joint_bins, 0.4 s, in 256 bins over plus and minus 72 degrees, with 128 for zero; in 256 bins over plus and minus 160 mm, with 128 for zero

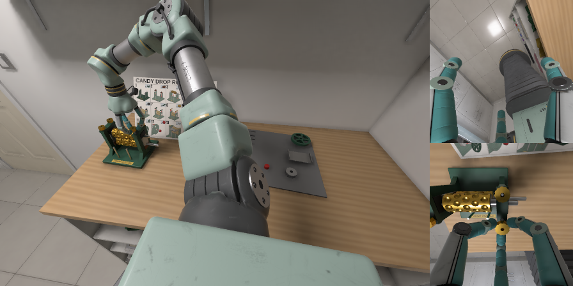R joints -37 127 6 81 -73 75 6, 456 -551 177, 0 0 -100, -86 50 0, 21, tips 0 -18 145, 17 10 146, -16 8 146. L joints 129 10 -94 75 -99 129 -68, 453 11 432, 0 0 -100, 0 -100 0, 142, tips 0 82 147, 71 -41 147, -71 -41 147. Torso joints 399. Base. Head -80 42. Camera 41 -85 581, 13 -73 -67, -98 -18 0

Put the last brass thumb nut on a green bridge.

128 128 128 128 128 128 128 11 128 128 128 128 128 128 128 128 128 128 128 128 128 128 128 128 255 128 128 128 128 128 128 128 128 128 128 128 128 128 128 128
